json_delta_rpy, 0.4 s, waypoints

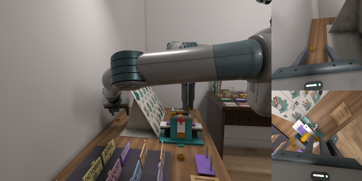R 370 -14 138, 0 0 -100, -64 -77 0, 23. L 759 -72 56, 25 -72 -65, -95 -32 0, 76. Camera 281 793 363, 39 -90 -17, -92 -39 -3

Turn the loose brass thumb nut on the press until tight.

{"right": {"position": {"x": 0.3, "y": 0.6, "z": 0.3}, "rotation": {"roll": -0.1, "pitch": 0.1, "yaw": -60.0}, "grip": 0.00}, "left": {"position": {"x": 0.0, "y": -0.2, "z": -0.1}}}
